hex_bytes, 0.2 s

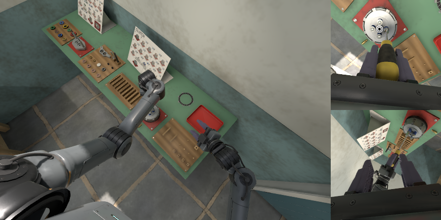R 153 704 208, -38 54 75, -44 61 -66, 52. L -87 802 415, 0 100 1, 100 0 -10, 31. Base. Head 31 67. Camera 1838, 0 92 39, 100 0 0

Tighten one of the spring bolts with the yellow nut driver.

8008008008008008007377FD807819800800800FFF800800800800800
